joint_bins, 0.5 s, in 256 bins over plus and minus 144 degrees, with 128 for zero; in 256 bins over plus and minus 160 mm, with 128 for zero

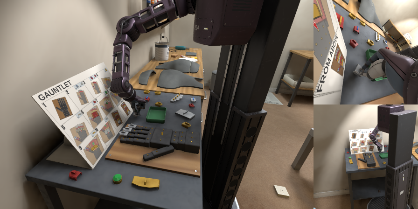R joints 69 22 -131 80 99 -71 -151, 333 -168 39, 0 0 -100, -87 -50 0, 0, tips 12 32 104, 14 47 105, 5 37 58, -8 33 52, -18 33 46. Torso joints 832. Base. Camera 465 569 478, -27 -84 -47, -95 30 2

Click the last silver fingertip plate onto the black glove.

133 132 132 140 136 132 150 1 128 128 128 128 128 128 128 128 127 128 128 127 128 129 128 128 128 128 128
